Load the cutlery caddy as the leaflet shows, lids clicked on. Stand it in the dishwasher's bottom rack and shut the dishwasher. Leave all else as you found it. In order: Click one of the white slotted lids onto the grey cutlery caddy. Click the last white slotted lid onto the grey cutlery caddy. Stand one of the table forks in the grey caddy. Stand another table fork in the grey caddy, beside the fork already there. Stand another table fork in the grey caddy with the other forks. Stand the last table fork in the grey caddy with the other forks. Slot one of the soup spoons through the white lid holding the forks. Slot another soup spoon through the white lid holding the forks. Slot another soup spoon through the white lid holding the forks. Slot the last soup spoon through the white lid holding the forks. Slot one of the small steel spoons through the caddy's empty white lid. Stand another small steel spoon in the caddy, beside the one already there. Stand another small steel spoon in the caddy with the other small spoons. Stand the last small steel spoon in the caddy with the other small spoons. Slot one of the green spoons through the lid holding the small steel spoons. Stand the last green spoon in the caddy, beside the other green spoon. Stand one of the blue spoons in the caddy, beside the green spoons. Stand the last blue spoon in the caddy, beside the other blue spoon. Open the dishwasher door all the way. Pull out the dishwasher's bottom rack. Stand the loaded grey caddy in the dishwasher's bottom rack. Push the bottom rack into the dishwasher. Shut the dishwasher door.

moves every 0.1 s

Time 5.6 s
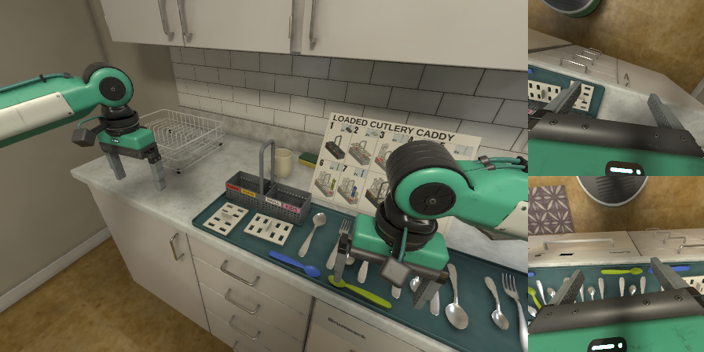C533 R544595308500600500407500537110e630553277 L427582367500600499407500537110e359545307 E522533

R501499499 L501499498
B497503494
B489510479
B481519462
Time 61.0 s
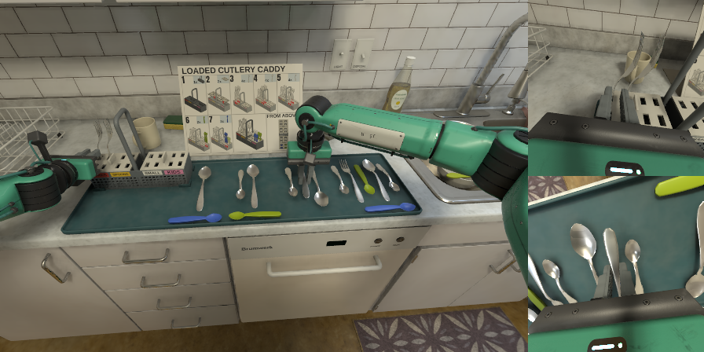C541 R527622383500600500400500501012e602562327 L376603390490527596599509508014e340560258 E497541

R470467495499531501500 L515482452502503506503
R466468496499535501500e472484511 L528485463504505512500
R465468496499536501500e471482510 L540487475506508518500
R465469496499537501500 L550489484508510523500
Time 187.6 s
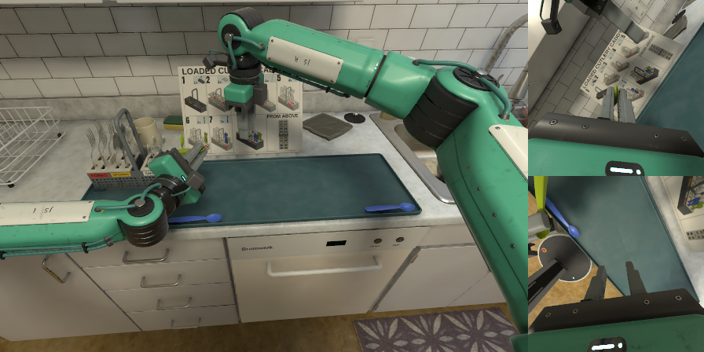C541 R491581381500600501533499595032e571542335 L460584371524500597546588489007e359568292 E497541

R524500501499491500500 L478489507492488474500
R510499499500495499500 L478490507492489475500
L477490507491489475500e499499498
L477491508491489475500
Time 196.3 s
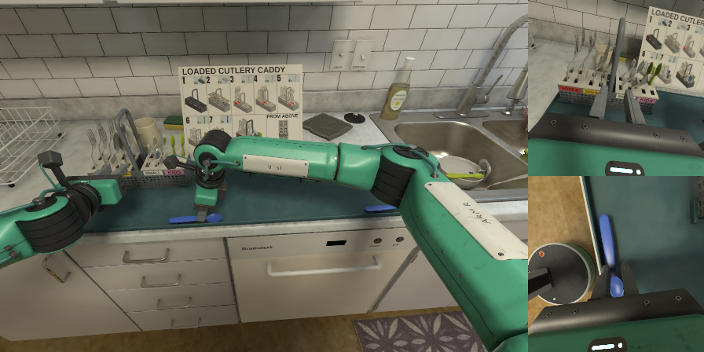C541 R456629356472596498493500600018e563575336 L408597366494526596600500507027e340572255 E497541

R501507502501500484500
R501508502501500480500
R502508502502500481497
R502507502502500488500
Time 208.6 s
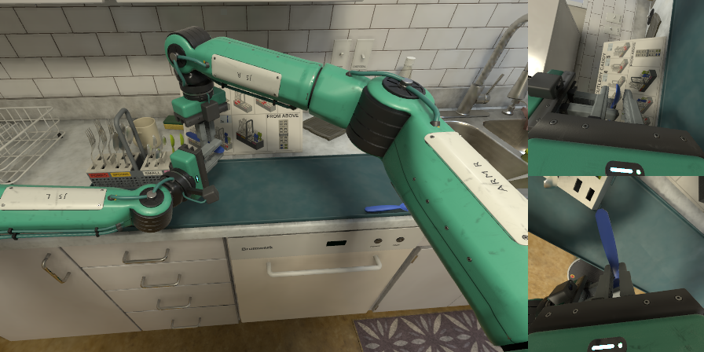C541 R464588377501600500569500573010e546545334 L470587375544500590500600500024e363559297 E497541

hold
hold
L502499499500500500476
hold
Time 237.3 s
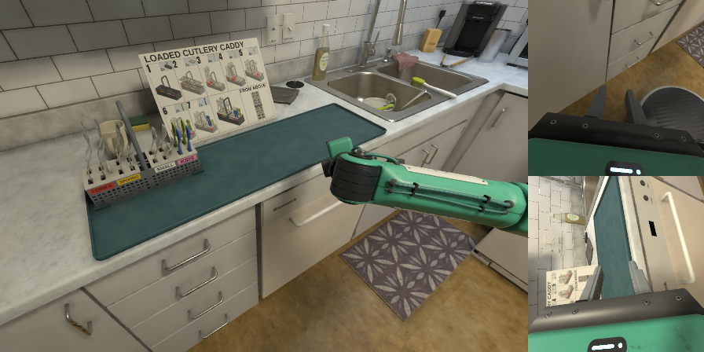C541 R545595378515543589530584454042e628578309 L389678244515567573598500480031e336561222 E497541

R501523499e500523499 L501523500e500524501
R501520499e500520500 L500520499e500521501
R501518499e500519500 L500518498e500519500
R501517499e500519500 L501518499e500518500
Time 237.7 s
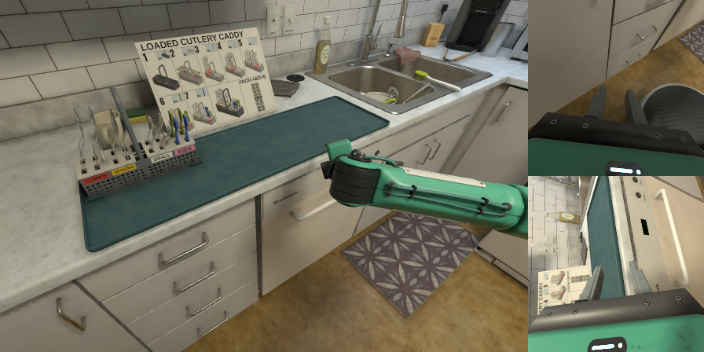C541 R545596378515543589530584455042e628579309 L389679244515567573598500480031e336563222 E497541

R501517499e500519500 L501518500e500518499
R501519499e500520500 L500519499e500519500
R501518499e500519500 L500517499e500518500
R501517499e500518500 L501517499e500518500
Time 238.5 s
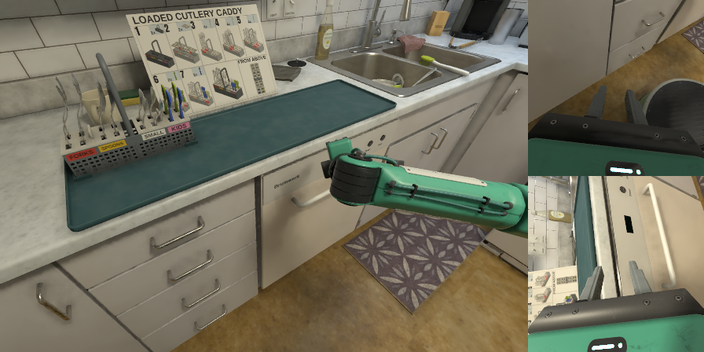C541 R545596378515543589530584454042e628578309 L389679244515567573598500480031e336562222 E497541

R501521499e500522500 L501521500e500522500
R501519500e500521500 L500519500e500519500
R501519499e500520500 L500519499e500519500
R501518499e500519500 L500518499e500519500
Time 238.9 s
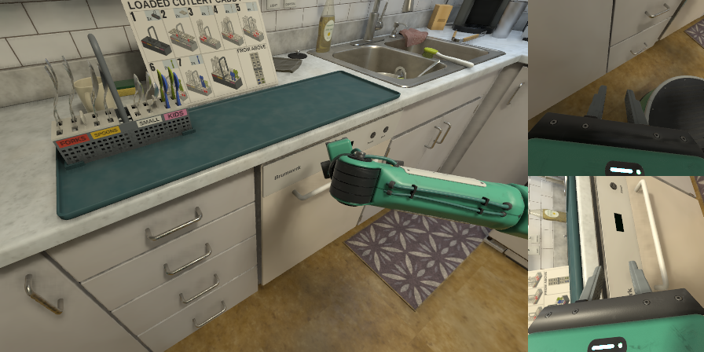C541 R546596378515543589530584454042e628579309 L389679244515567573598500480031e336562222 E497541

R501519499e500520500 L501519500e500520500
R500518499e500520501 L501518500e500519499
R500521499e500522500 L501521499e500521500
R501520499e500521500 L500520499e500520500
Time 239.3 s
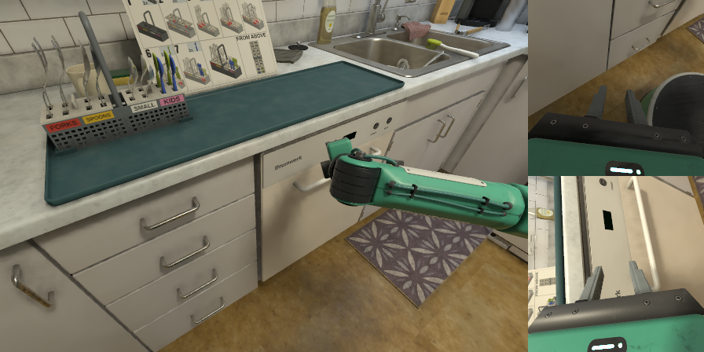C541 R545596378515543589530584454042e628578309 L389679244515567573598500480031e336562222 E497541

R501519500e500520500 L500519500e500520500
R501519499e500520500 L500519499e500520500
R501520499e500521500 L501520499e500520500
R501520499e500521500 L501520499e500520500
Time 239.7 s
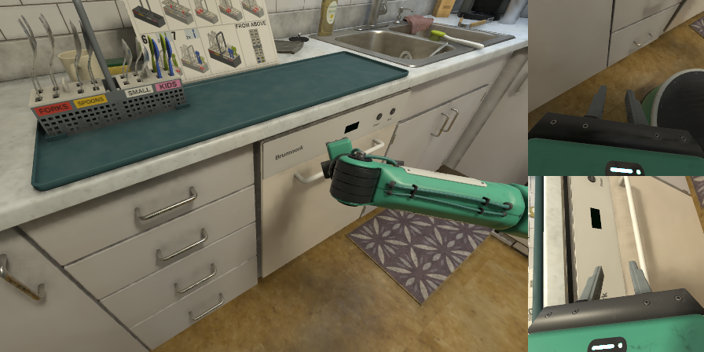C541 R546596378515543589530584454042e628578309 L389679244515567573598500480031e336562222 E497541

R500520499e500521500 L500520500e500520500
R500519499e500520500 L500519500e500519500
R501517500e500519500 L500518500e500518500
R501517500e500518500 L501517499e500518499
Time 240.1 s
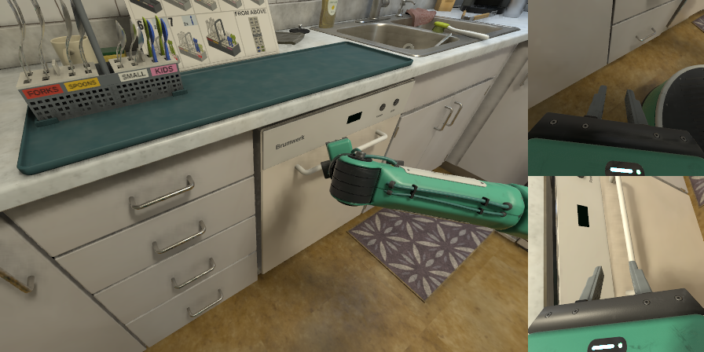C541 R546596378515543589530584455042e628579309 L389679244515567573598500480031e336563222 E497541

R501519499e500519500 L500518499e500518499
R500517499e500519501 L500517500e500517499
R501513499e500517501 L500514500e500514498
R501510499e500514501 L501510499e500510498
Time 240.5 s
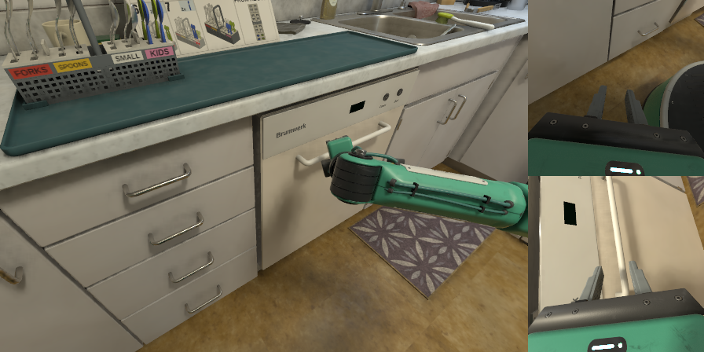C541 R546594378515543589530584455042e628578309 L389678244515567573598500480031e336561222 E497541

R501506499e500509500 L501506499e500506499
hold
hold
hold
hold
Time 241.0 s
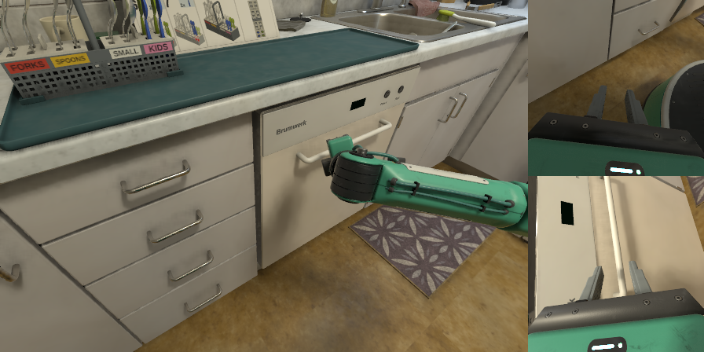C541 R546594378515543589530584455042e628579310 L389678244515567573598500480031e336562221 E497541

hold
R501503505
R503507511
R504511519
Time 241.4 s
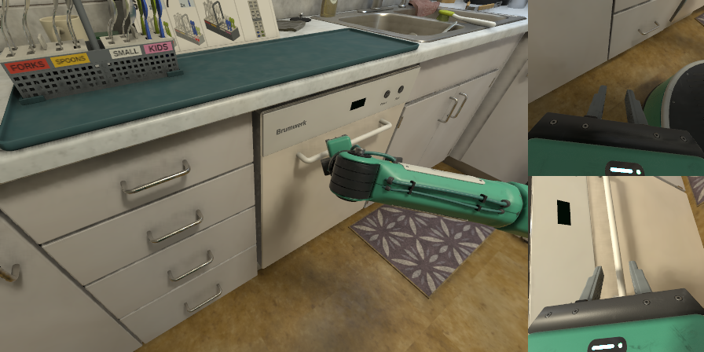C541 R546596382515543589530584454042e628580310 L389678244515567573598500480031e336562222 E497541

R505512524
R505514526
R506514526
R506513524 L500499500
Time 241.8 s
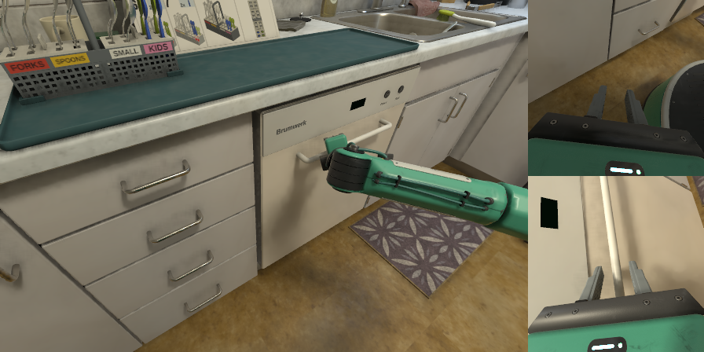C541 R548602393515543589530584454042e626582310 L389678244515567573598500480031e336562222 E497541

R505510522
R503507517
R502505512
hold
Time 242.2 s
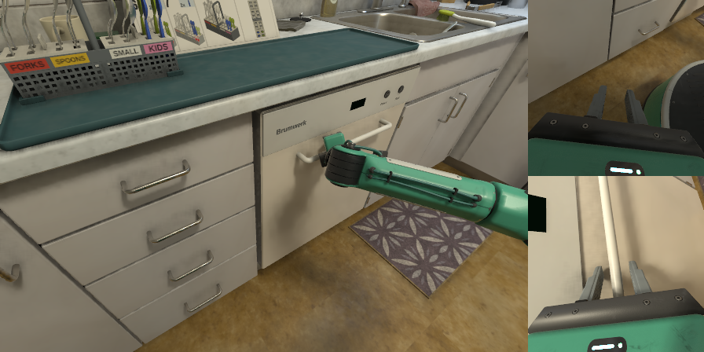C541 R549606400515543589530584454042e625583311 L389677244515567573598500480031e336562221 E497541

hold
R501500499
R501500500500501500460
R501500500500501500460
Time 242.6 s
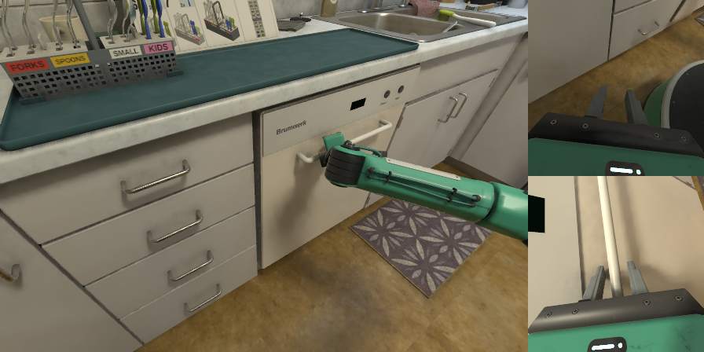C541 R549606400515543589530584454025e625583311 L389677244515567573598500480031e336562221 E497541

R501499499500500500464
Re501495501
hold
hold
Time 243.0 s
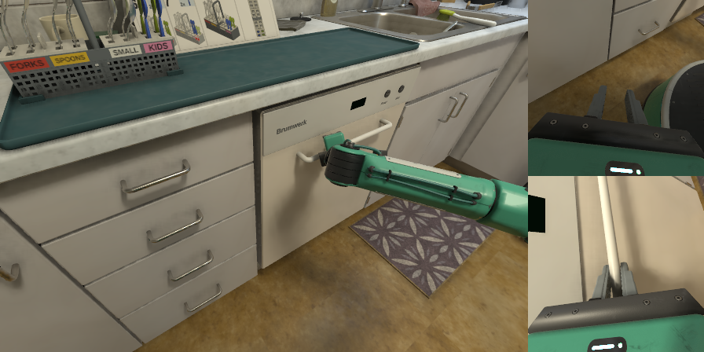C541 R549605400515543589530584454016e625582311 L389677244515567573598500480031e336561221 E497541

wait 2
R502499497
R503500495501500500500
R506501491
R509502486502500501500
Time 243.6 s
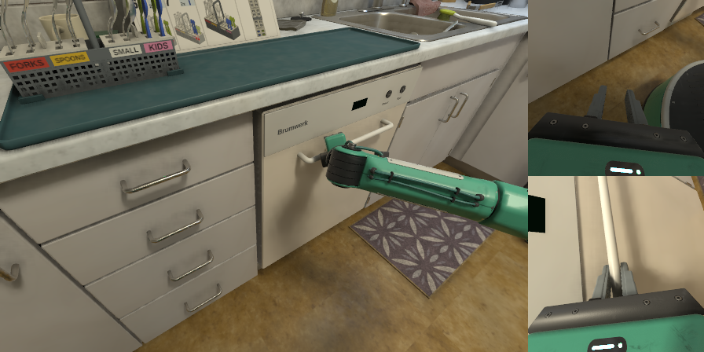C541 R550605399515543589529584455016e626582310 L389677243515567573598500480031e337561221 E497541

R513503479503500501500
R518506471503499502500
R523509464503499502500
R525511462503500501500
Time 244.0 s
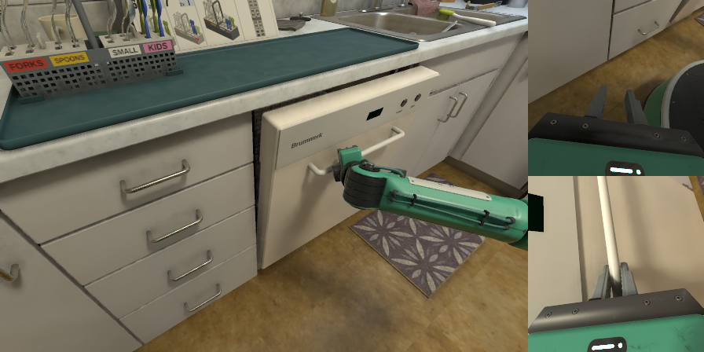C541 R557608388513538592526588460016e634583302 L389677243515567573598500480031e336561221 E497541

R526514462504501501500
R527517461504501501500
R529521458504500502500
R530524457504500502500
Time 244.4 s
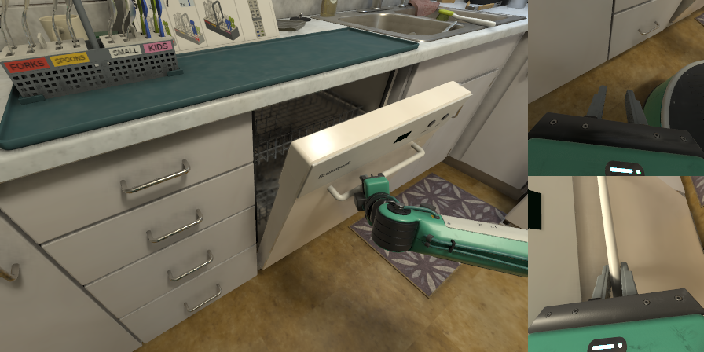C541 R568614371511532594521592467016e645584286 L389677244515567573598500480031e336561221 E497541

R530527457504500502500e522493458
R530530458504501502500e519491461
R529532459504501502500
R528534460504501502500
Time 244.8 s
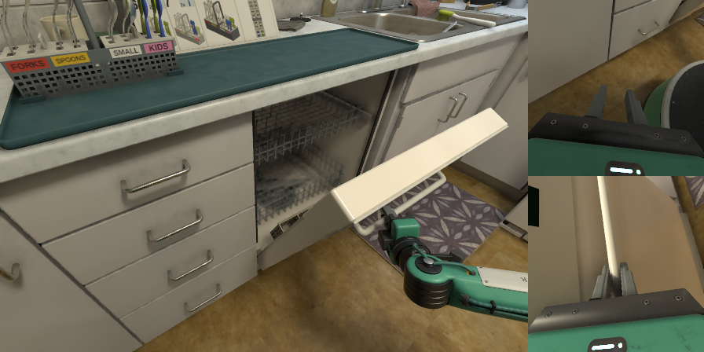C541 R580625354510524597516595475016e654581269 L389677244515567573598500480031e336561222 E497541

R527537462504500502500
R526539464504500502500
R525541466504501502500
R525543467504501502500
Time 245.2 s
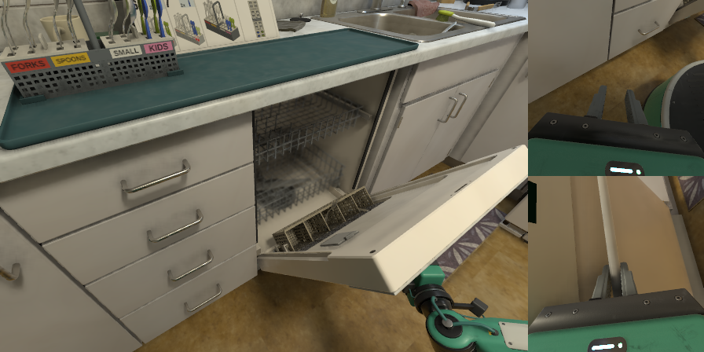C541 R590640338508516598511598483016e657579258 L389677244515567573598500480031e336561222 E497541

R523545470504501501500
R522547471504501502500
R521548473504501502500e495519503
R520548475504501502500
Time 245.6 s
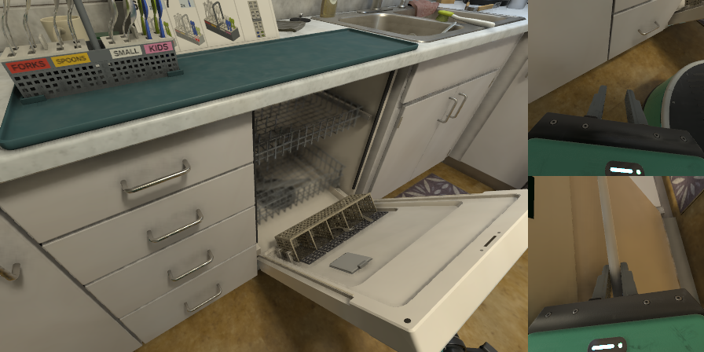C541 R598659325508509599506599491016e656585256 L389677244515567573598500480031e336561222 E497541

R517544480504501502500
R515541483503501501500
R513538486503501501500
R512536488503500501500
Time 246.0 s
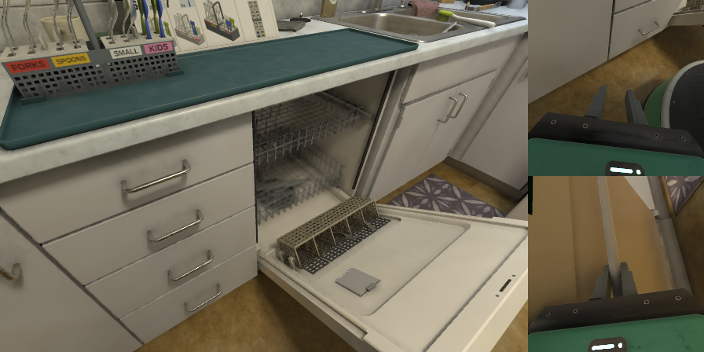C541 R603673317508503600502600496016e652596257 L389677244515567573598500480031e336561222 E497541

R511531491502500501500
R509525493501501501500
R507518496501501500500
R505513498500501500526
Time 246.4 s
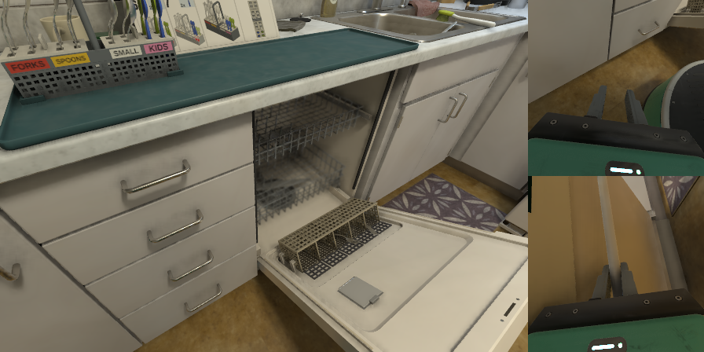C541 R606684313508499600499600501018e649604256 L389677244515567573598500480031e336561222 E497541

R504507501
hold
R500500500500500499500
hold
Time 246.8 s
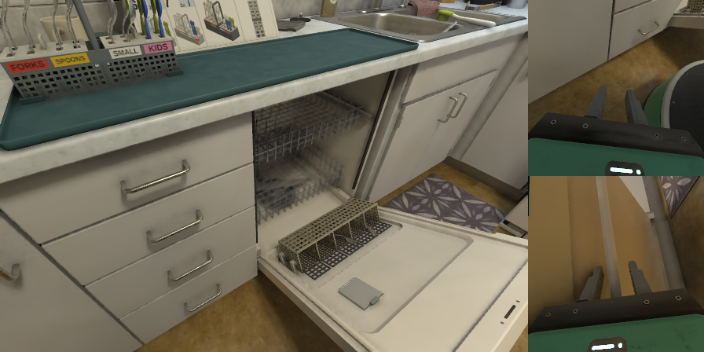C541 R607686313508500600500600500042e648605256 L389677244515567573598500480031e336561222 E497541

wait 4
R499500500
hold
hold
hold
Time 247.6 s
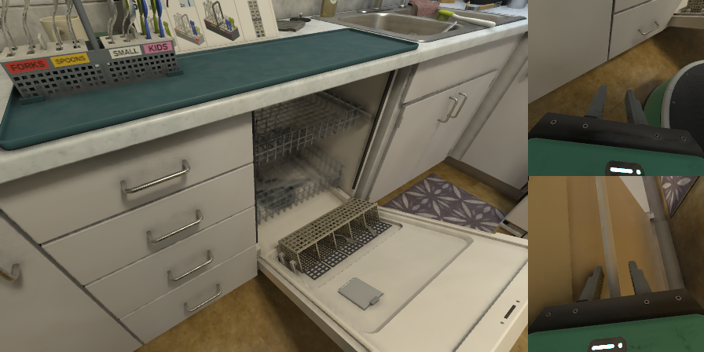C541 R606686313508500600500600500042e648605257 L389677244515567573598500480031e336561222 E497541

R506498491
R514496481e505492496
R522494470e508487492
R527492464500500500497e509485489
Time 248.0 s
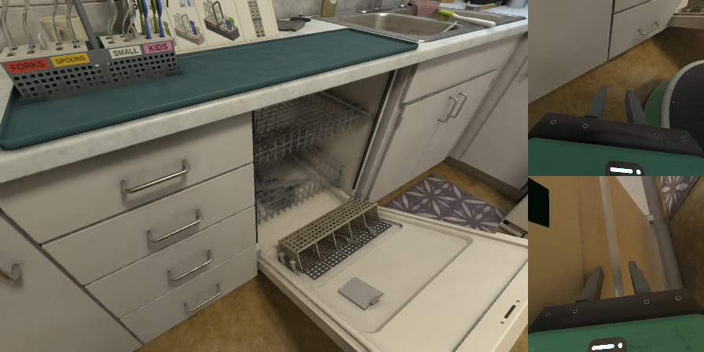C541 R612684306508500600500600500042e650602254 L389677244515567573598500480031e336561222 E497541

R531489461499500499500
R535483465498500498484
R540472472494500496500
R544462480491500494486
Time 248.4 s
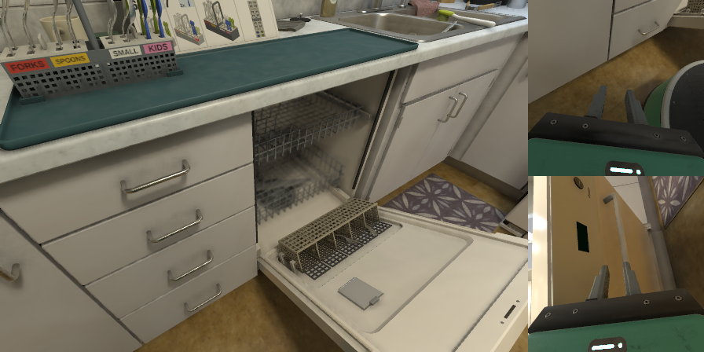C541 R626677291508505600503600495023e656589249 L389677244515567573598500480031e336561222 E497541

R546456483489500493500
R544454487489500492493
R535451498487500491500
R524449510484500489500
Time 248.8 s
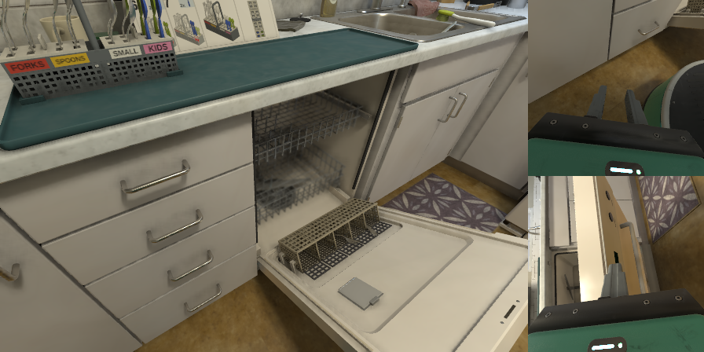C541 R644658287510521597515596478000e660556241 L389677244515567573598500480031e336561222 E497541

R512447523481500487500
R504448532479500486500
R496460535479500487500
R490476536480500487500
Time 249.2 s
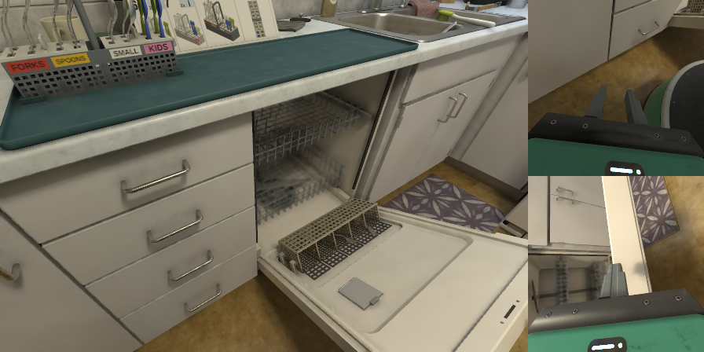C541 R647637299517546587532581451000e654523233 L389677244515567573598500480031e336561222 E497541

R483499538481500488500
R479518535483500489500
R486531521486500492500
R496536504490500494500
